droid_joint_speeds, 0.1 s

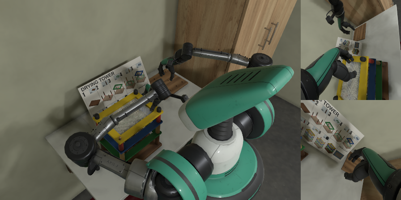R joints 94 74 -86 111 71 -66 40, 509 -304 265, -4 1 -100, 100 2 -4, 46, tips 15 16 125, 24 77 125, 6 77 125, -10 41 66, -22 39 60. L joints 94 27 -74 127 64 -87 41, 363 -50 339, 21 16 -96, -62 78 -1, 35, tips 15 -22 124, 24 -72 126, 6 -72 125, -10 -41 61, -22 -39 55. Torso joints 313. Base. Camera -162 498 1139, 49 -50 -71, -70 -71 2

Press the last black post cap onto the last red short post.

[0.01, 0.01, 0.01, -0.01, 0.02, 0.00, -0.03, 0.52, 0.000, 0.000, 0.000, 0.000, 0.000, 0.000, 0.000, 0.000, 0.000, 0.000, 0.000, 0.000, 0.000, 0.000, 0.000, -0.19, 0.80, 0.19, 0.14, 0.30, 0.29, -0.31, 0.63, 0.000, 0.000, 0.000, 0.000, 0.000, 0.000, 0.000, 0.000, 0.000, 0.000, 0.000, 0.000, 0.000, 0.000, 0.000, -0.006, 0.000, 0.000, 0.00]
